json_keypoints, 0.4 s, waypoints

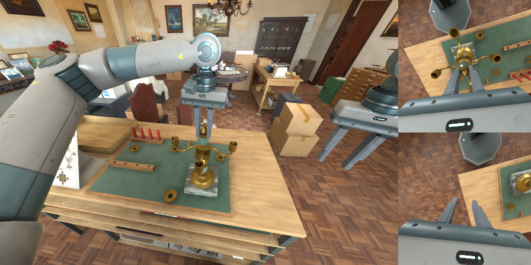R 417 -378 1148, 0 0 -100, 49 87 0, 46. L 522 3 1151, 0 0 -100, 23 97 0, 27. Base. Camera 142 2 1445, 80 3 -60, 4 -100 0
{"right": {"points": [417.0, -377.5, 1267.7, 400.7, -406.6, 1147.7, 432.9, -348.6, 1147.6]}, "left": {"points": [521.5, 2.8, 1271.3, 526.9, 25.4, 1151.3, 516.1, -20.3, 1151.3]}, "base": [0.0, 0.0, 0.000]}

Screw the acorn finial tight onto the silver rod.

{"right": {"points": [417.4, -377.9, 1267.4, 401.0, -407.0, 1147.5, 433.3, -349.0, 1147.4]}, "left": {"points": [520.9, 2.5, 1271.0, 528.0, 30.9, 1150.9, 514.1, -27.4, 1151.2]}, "base": [0.2, -0.3, 0.000]}
